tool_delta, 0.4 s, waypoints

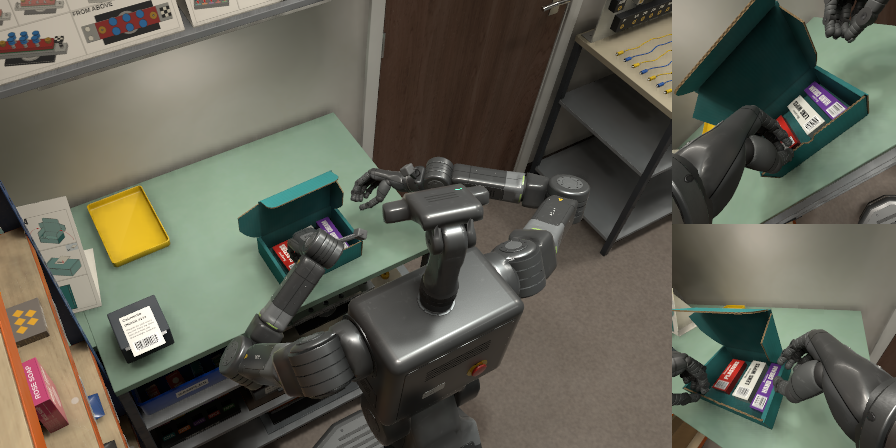R 85 1354 1147, -63 69 -35, -54 -5 84, 19, tips 15 31 123, 21 65 125, 4 66 125, -13 66 122, -27 69 109. L -36 1406 1001, 0 100 4, 42 3 -91, 1, tips 15 -38 124, 20 -55 125, 2 -53 124, -12 -51 122, -27 -53 109. Base. Camera 2360, 1 78 62, 100 -2 0

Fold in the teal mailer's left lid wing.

R516447509503464497494t499497502i500500501m500499501r500500500l500500500 L428493464501529498542t500521501i501478500m502477501r500478500l500475500 B500500500
